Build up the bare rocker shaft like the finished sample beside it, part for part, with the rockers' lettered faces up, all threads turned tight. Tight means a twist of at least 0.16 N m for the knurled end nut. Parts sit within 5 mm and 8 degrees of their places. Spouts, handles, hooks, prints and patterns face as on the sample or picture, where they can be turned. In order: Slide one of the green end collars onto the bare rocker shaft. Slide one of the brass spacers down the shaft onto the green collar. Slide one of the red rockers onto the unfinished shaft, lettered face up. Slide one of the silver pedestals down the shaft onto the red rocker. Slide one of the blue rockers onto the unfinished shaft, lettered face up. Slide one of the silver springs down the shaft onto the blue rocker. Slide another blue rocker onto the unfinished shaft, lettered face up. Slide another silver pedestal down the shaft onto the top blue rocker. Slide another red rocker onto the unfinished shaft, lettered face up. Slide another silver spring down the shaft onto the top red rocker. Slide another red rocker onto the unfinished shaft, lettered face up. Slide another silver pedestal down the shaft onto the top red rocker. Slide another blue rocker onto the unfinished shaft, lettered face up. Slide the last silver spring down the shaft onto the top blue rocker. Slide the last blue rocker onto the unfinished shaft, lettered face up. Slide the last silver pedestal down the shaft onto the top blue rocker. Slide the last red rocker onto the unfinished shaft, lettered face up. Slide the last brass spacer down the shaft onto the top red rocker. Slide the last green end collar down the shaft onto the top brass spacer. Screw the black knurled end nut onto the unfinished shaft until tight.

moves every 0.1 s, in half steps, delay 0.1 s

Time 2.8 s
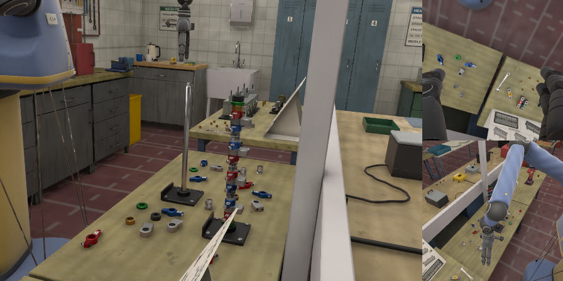C516 R464529707500600500498500600152t500408677i515590678m485590678e442407605

Re516486505
Re514486506
Re514486506
Re514486506
Re514488506
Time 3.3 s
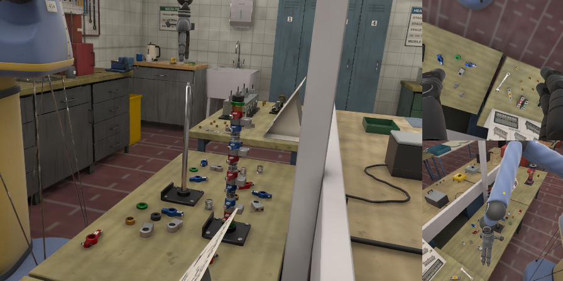C516 R464529707500600500498500600152t500408677i515590678m485590678e445402606

Re513488507
R496496502e513488507
Re510490506
Re510492506
Re507494505
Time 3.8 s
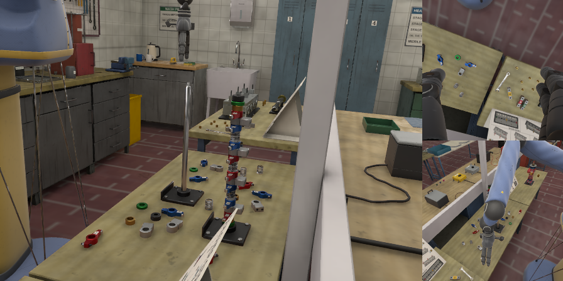C516 R464529707500600500498500600152t500408677i515590678m485590678e448398608

Re507494505
hold
Re505498502
hold
Re504498503
